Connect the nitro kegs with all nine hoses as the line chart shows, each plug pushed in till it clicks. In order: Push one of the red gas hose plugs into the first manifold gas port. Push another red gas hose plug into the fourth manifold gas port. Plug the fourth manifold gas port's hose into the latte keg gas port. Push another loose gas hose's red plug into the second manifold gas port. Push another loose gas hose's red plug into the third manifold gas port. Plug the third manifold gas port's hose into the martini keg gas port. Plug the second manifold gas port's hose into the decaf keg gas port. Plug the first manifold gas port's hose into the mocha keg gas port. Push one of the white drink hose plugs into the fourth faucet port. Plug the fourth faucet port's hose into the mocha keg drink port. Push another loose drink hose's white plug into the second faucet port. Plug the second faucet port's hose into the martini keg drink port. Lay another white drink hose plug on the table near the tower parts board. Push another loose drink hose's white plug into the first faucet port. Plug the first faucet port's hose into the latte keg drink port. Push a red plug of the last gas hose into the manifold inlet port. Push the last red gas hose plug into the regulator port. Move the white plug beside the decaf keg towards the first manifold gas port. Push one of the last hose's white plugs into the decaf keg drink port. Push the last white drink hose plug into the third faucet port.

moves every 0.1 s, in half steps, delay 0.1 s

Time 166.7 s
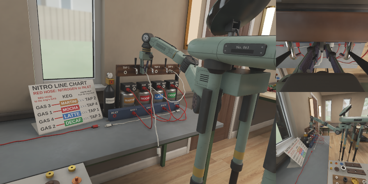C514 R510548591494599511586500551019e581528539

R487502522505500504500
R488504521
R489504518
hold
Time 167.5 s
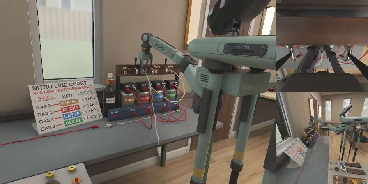C514 R510548593494599510586500551019e578528539

R502500496500500500500
hold
hold
R500500497500500500510
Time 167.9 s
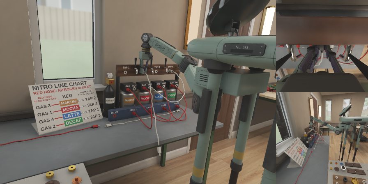C514 R510548593494599511586500551019e579528540

R500498500
R502484496e495486494
R508468487e500478490
R523460461e530478490
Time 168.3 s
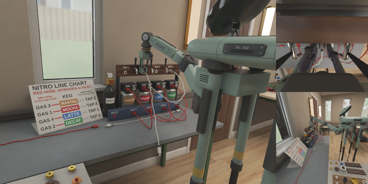C514 R510546592494599510586500551029e579527539

R540462433e562484494
R550472413e583490491
R554484401497496500500e589496489
R543496394502482499500e582504489
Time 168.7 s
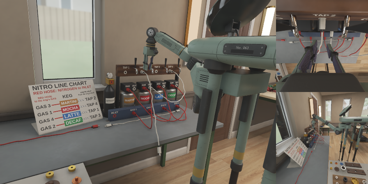C514 R520538574494599511586499552029e595523536

R526504397504466499500e564510492
R499514411507452500500
R479518431511444502500e523510498
R469522438512438503500e519504496
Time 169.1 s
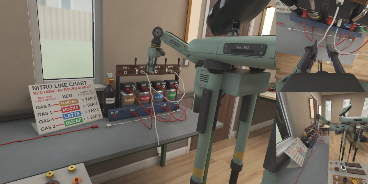C514 R522540557490598515569496572029e604525536

R467522442511438504500e512514503
R467522445509438506500e504530512
R467522445509438508500e500540517
R470518450509444508500
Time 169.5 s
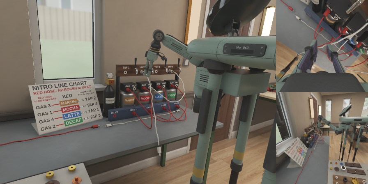C514 R514545543477596517524489596029e607531537

R476514461506456508500
R483512470504468505500
R490508483501480504500
R496502491
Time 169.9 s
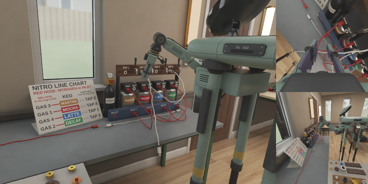C514 R510548536469594514500486599029e606536540

R499500498500498500500
R500500500
hold
B499500500
B494500500
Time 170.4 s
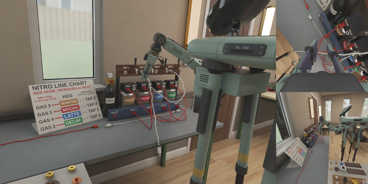C514 R510548536469594513499486599029e606537540

B484500500
B473500500
B462500500
B452500500
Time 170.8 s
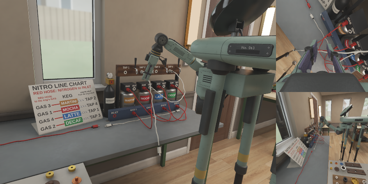C514 R513548531469594513499486599029e609537534

B445500500
B438500501
B436500501
B433500500
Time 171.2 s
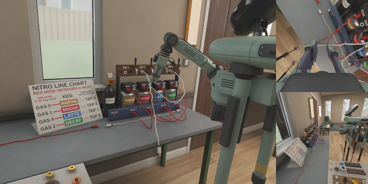C514 R525548511469594513499486599029e620537515

B433500500
B436500500
B440500500
B445500500
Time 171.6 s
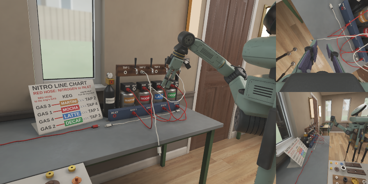C514 R539548486469594513499486599029e635537490

B452499501
B461500501
B473500500
B483500500
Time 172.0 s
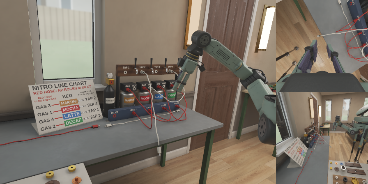C514 R550547467469594514499486599029e645537471

hold
hold
hold
hold
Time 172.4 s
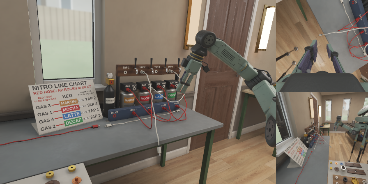C514 R552548464469594513499486599029e648537468

hold
hold
hold
R498512497502490496500e506490495
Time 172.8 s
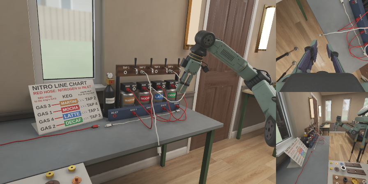C514 R552548464469594513499486599029e648537468

R495528494503480490500e507484492
R493550490508464484500e493496500
R490568487512450479500e477518512
R489578486515442477500e473522515
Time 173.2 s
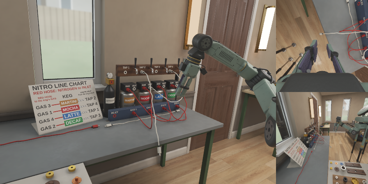C514 R551554463474596512483483597029e648535467

R488582484519440479500e485500503
R488582484522442479500e487494502
R489584486523442481500e479506505
R484584489524444482500
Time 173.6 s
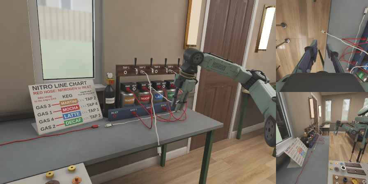C514 R548574459485597517437477574029e642537469

R484586492527446480500
R482588493530448480500
R479588495532450479500e456504508
R478590501536452478500e445496503
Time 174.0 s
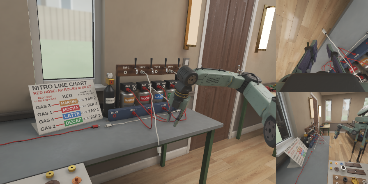C514 R545590458489595531412477542029e636541471

R478592507539456479500e441498504
R477594512537458483500e441514504
R480588520534462485500e449528505
R485576526527470490500e466530505
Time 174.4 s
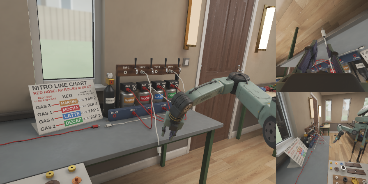C514 R540611459490585552401485504029e623541472

R488564531521476492500e477522502
R492546526514484495500e490516503
R496528518508492497500
R500516510504496499500
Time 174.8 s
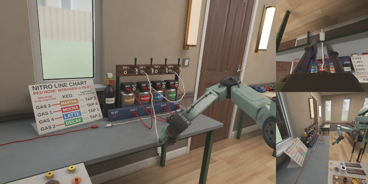C514 R537625465484576563402494483029e617547473

R499508506
hold
R500500500500500500500
hold
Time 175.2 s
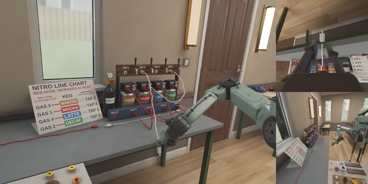C514 R537627466484575564402494482029e617547473

hold
R499514508
R496530515
R493540525
R491544529
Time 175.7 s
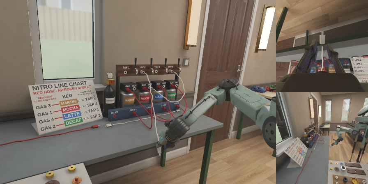C514 R537631468484575564402495482029e617549473

R492536526
R496524518
R500510510
hold
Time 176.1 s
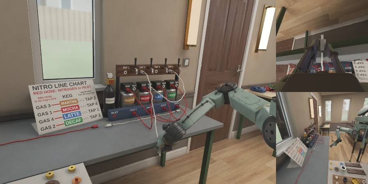C514 R535638473484575564402495482029e617554474

hold
hold
R500500500500500500471
hold
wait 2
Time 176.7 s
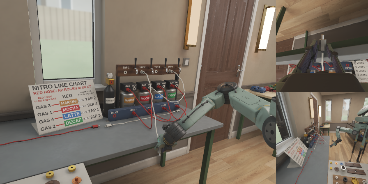C514 R535638473484575564402494482026e617554474

hold
hold
hold
hold
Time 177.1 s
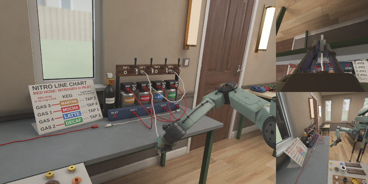C514 R535638473484575564402494482019e617554474

hold
hold
R499492498497500500500
R499480498492502499500
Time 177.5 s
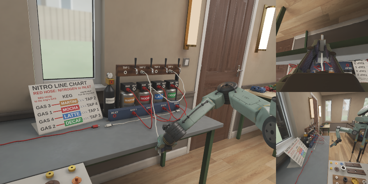C514 R535638473484575564402494482019e617554474

R503456498484508499500
R509432498476514501500
R517414500470520503500e554458495
R527402503465524506500e568458492
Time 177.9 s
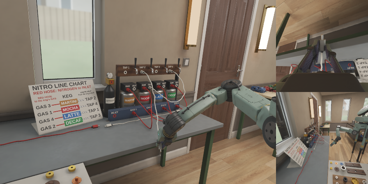C514 R536629473487582556401493488019e622549474

R536398505461528511500e578466487
R543396508461530514500
R549396509461532514500
R549398506465534513500
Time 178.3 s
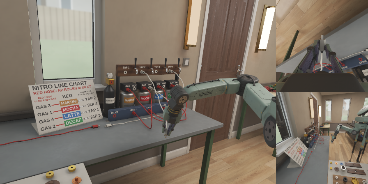C514 R543607474489593534402485510019e638542471

R549396506467538512500e560482480
R551398505468540511500e551474478
R550402503473542510500
R548408502476540508500
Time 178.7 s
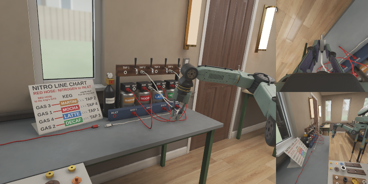C514 R554585475486598513410482540019e652539467

R541422502478536507500
R533440501482530506500e527482483
R523458501489522506500
R516472501494514502500
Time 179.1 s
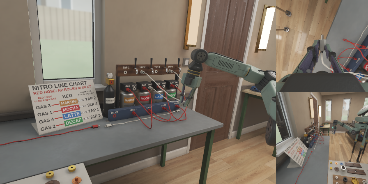C514 R563568475482598502425485564019e659535463

R507486500496508501500
hold
R501498502
hold
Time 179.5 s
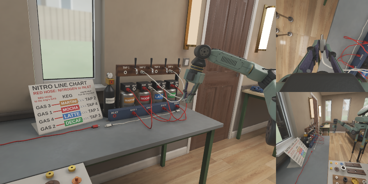C514 R565564475480598499430486570019e661534462

hold
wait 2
B501500500
B506501500
B515504500
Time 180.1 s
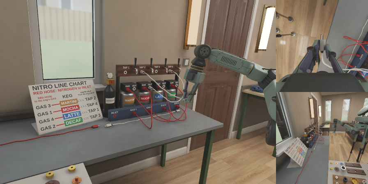C514 R565564475480598500430486570019e661534462

B527507500
R497504502 B537509500
B546511500
B554514500
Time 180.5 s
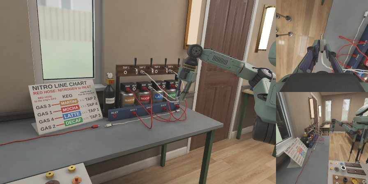C514 R556564484480598500430486570019e654534470

B559515500
B564516500
B565516501
B564516501
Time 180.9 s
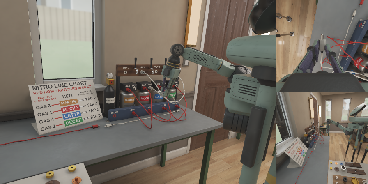C514 R537564504481598500430486570019e636534488

B561515500
B557514500
B551513500
B546511500
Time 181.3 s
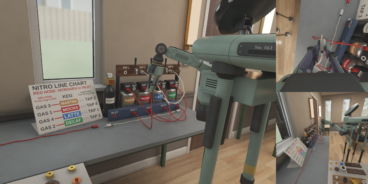C514 R518564523481598499430487570019e616534508

B536509500
R502498499 B526506500
B514504500
hold
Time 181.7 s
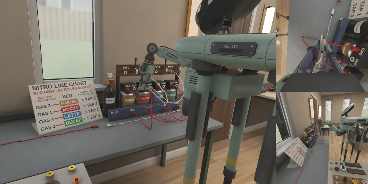C514 R507564534481598499430487570019e603534521

hold
hold
hold
hold
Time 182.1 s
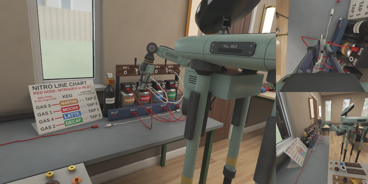C514 R507564533480598500430486570019e603534521

hold
hold
R499502506501512502500
R500504513501526502500
R500506520504546502500
